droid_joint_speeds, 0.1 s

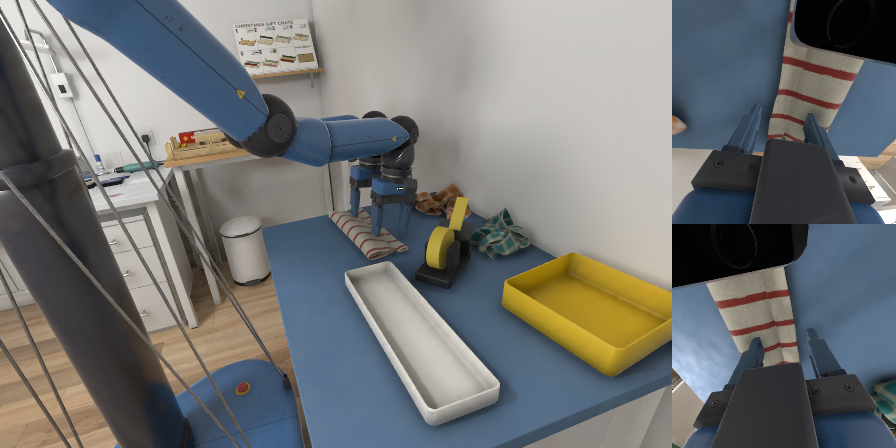R joints -24 34 50 3 -93 -73, 544 0 30, -16 -2 -99, 98 11 -16, 62. L joints -9 23 68 2 -100 -74, 531 132 30, -16 -1 -99, -98 -11 16, 62. Torso joints 717. Base. Camera 275 -688 397, 18 89 -42, 97 -24 -10

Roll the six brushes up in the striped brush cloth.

[0.00, 0.00, 0.07, 0.00, -0.08, 0.00, 0.34, -0.01, 0.03, 0.05, 0.00, -0.08, 0.01, 0.31, 0.000, 0.000, 0.000, 0.00]
